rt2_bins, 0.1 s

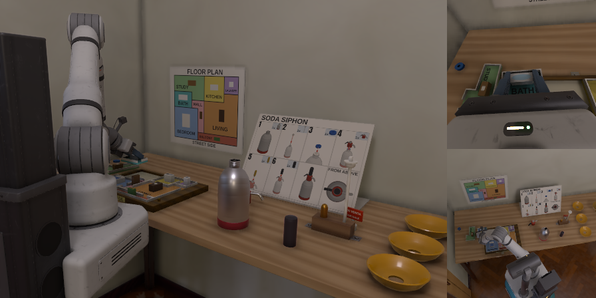R 638 193 83, 78 -23 -57, -28 -96 0, 45. Base. Camera -632 -532 422, 94 26 -21, 27 -96 2

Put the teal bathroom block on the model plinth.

0 112 122 126 127 128 125 173 128 128 128
